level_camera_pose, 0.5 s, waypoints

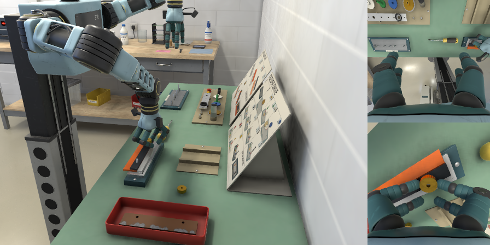R -114 533 966, 0 100 0, 64 0 77, 24, tips 19 -21 109, 19 20 110, -19 17 109, -19 -17 109. L -34 222 1275, 0 100 0, -18 0 -98, 112, tips 19 66 131, 19 -66 131, -19 -66 131, -19 66 131. Base. Camera 577, 0 41 91, 100 0 0
R472633491500600500564500577024t500500500i500500500m500500500r500500500 L492556569500600500482500402112t500500500i500500500m500500500r500500500 B500500500

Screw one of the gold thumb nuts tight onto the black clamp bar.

R467633490500600500596500473008t500505498i500495496m500497497r500503497
